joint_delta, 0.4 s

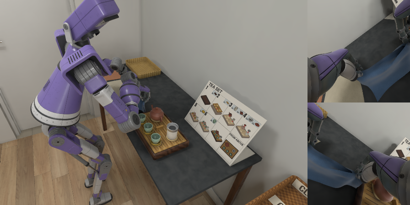R joints 51 25 -57 129 4 -101 61, 403 -33 863, 0 0 -100, 100 2 0, 0, tips 15 46 122, 22 55 126, 3 56 124, -12 50 122. L joints 31 35 -30 136 9 -92 45, 400 148 863, 0 0 -100, -100 -2 0, 0, tips 17 -42 123, 22 -55 127, 4 -53 124, -13 -47 122. Torso joints 442. Base. Camera -50 -1039 1636, 38 72 -59, 89 -45 3

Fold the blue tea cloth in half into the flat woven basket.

R531485526494532475481500t507533480i497472486m501490495r500501500 L549485511494532460485500t504463478i495532484m501509495r500500500 B500500500
